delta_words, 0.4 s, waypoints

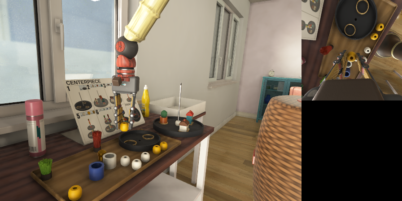R -89 220 667, -1 100 0, 98 1 -19, 31. Base. Camera 361, 1 19 98, 100 -4 0

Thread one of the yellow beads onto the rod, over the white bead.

R right 49 up 54 away 72 cw 1 close 2 B500500500
